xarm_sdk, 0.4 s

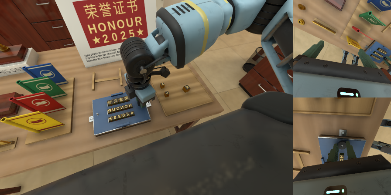R 415 -79 42, 1 0 -100, -97 -23 -1, 25. L 450 350 233, 0 0 -100, 20 -98 0, 110. Base. Head -20 58. Camera 200 -24 427, 49 -18 -85, -35 -94 0
right.set_servo_cartesian([414.7, -78.6, 42.2, -179.6, -0.1, -76.8])
right.set_gripper_position(194)
left.set_servo_cartesian([449.9, 350.0, 233.0, -179.8, -0.1, 11.6])
left.set_gripper_position(850)
base.move(0.0, 0.0, 0.0)
head.move(-20.3, 58.2)

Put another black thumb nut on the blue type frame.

right.set_servo_cartesian([414.7, -78.6, 43.2, -179.6, -0.1, -77.1])
right.set_gripper_position(279)
left.set_servo_cartesian([449.9, 349.9, 233.1, -179.8, -0.1, 11.6])
head.move(-20.2, 58.1)
